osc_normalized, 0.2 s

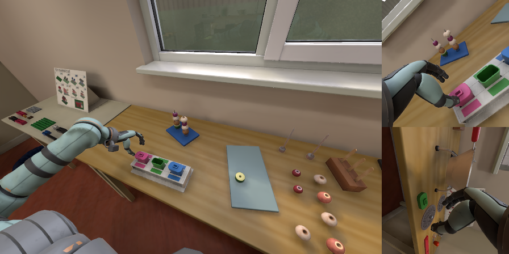R 312 -626 104, 17 -70 -69, 96 26 -3, 47, tips 13 10 105, 18 70 106, 4 70 105. L 354 448 134, 3 -13 -99, -99 -11 -1, 45, tips 13 -10 104, 18 -68 105, 4 -68 105. Base. Head 29 33. Camera 159 43 562, 62 41 -67, 48 -87 -8

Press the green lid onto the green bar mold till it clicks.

[0.034, -0.076, -0.029, 0.220, 0.054, -0.013, -0.21, 0.000, 0.000, 0.000, 0.000, 0.000, 0.000, 0.000, 0.000, 0.000, 0.000, 0.000, 0.000, 0.000, 0.000, 0.000, -0.12, 0.000, 0.000, 0.000, 0.000, 0.000, 0.000, 0.000, 0.000, 0.000, 0.000, 0.000, 0.000, 0.000, 0.000]
